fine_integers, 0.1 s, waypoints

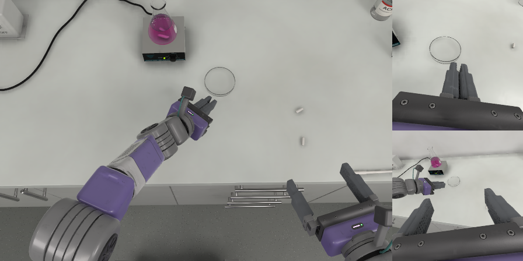R 328 -307 298, 86 25 -44, 28 -96 -1, 94. L 574 -124 74, 64 -52 -57, -64 -77 0, 6. Camera 215 -90 921, 32 0 -95, -1 -100 -1
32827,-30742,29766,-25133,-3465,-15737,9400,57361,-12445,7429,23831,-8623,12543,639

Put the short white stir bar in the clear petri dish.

32853,-30711,29769,-25131,-3473,-15731,9400,60182,-13702,7445,24283,-8724,11875,44
